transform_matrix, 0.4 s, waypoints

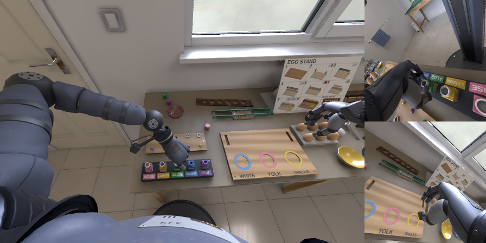R 439 -381 1033, 0 0 -100, 100 0 0, 29, tips 15 25 124, 23 69 125, 6 69 125, -10 40 66, -22 39 59. L 315 62 847, 1 -5 -100, 54 84 -4, 7, tips 17 -31 107, 18 -61 108, 7 -45 63, -10 -43 56, -22 -42 51. Base. Head 9 53. Camera 123 11 1397, 60 9 -79, 15 -99 0
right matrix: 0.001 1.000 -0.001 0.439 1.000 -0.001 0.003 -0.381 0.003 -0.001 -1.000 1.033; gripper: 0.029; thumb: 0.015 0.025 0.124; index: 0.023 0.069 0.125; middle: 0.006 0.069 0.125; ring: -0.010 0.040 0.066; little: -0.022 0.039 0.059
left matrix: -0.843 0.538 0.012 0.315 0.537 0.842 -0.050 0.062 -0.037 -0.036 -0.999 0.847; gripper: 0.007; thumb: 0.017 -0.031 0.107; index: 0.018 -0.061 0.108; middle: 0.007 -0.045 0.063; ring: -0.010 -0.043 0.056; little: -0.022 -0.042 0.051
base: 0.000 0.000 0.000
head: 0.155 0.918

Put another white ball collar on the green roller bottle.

right matrix: 0.001 1.000 -0.001 0.439 1.000 -0.001 0.003 -0.380 0.003 -0.001 -1.000 1.034; middle: 0.006 0.068 0.125; little: -0.021 0.039 0.059
left matrix: -0.843 0.538 0.012 0.316 0.537 0.842 -0.050 0.062 -0.037 -0.035 -0.999 0.856; gripper: 0.013; thumb: 0.017 -0.027 0.108; index: 0.018 -0.066 0.108
head: 0.149 0.915
